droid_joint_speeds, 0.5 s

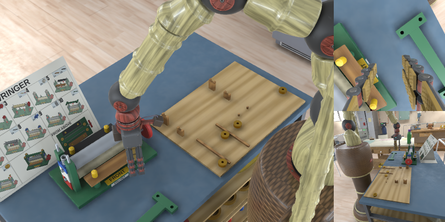R joints -32 15 45 90 -1 30 -25, 467 276 1013, 0 -1 -100, -85 52 -1, 46. Torso joints 407. Base. Camera -245 782 2110, 52 -47 -71, -70 -71 -4

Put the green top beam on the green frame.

[-0.36, 0.12, 0.13, 0.01, 0.02, -0.26, -0.68, 0.65, 0.000, 0.000, 0.000, 0.000]
